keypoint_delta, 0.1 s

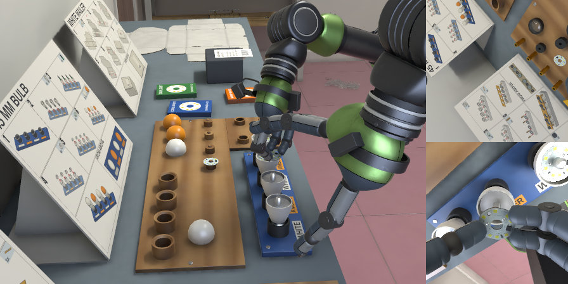R 96 473 848, -1 100 -2, 51 2 86, 18, tips 0 -17 128, 12 18 130, -12 18 130. L 77 333 533, -63 65 43, 25 69 -68, 126, tips 0 75 145, 12 -74 147, -12 -74 147. Base. Camera 581, -1 46 89, 100 2 0

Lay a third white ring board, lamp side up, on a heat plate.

R502499496503501502498501494t500500500i500499500m500499499 L500500500 B500500500
